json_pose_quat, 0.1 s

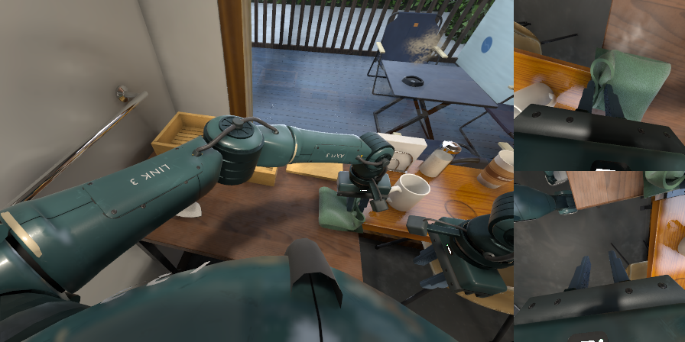R 292 -289 91, -1 1 -100, 100 1 0, 34. L 460 -192 35, -1 -17 -98, 4 98 -17, 19. Base. Head 11 49. Camera 106 15 535, 65 13 -75, 20 -98 0
{"right": {"position": [0.292, -0.289, 0.091], "rotation": [0.004, -0.702, -0.712, 0.000], "gripper": 0.034}, "left": {"position": [0.460, -0.192, 0.035], "rotation": [0.004, -0.019, -0.996, 0.087], "gripper": 0.019}, "base": [0.000, 0.000, 0.000], "head": [0.199, 0.849]}

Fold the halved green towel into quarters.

{"left": {"position": [0.460, -0.192, 0.034], "rotation": [0.003, -0.019, -0.996, 0.088], "gripper": 0.034}, "head": [0.201, 0.848]}
